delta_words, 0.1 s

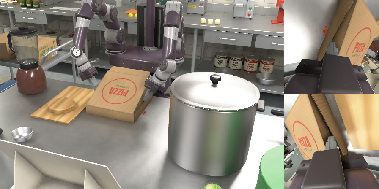R -237 740 1538, 47 87 -18, -68 48 55, 0. L 26 740 1435, -45 87 19, -88 -47 6, 0. Base. Camera 1681, 0 45 89, 100 -1 0

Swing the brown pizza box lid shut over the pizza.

R left 17 up 1 near 13 tipaway 0 open 1 L right 5 near 21 tipaway 0 B500500500
